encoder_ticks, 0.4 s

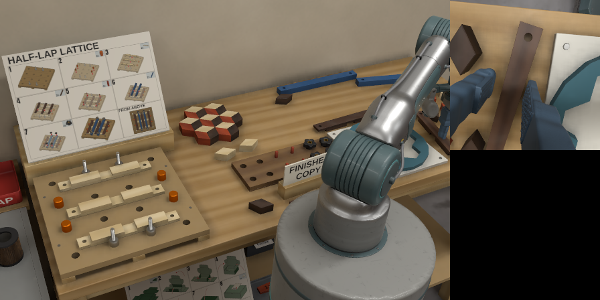R joints 61 66 60 0 54 -49, 373 -628 51, -1 0 -100, 21 98 0, 39. Torso joints 298. Base. Camera -657 631 1077, 72 -34 -60, -41 -91 2
2746,2799,2735,2046,2660,1486,39,298,0,0,2048

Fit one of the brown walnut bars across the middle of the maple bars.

2743,2796,2741,2042,2654,1491,39,298,0,0,2048
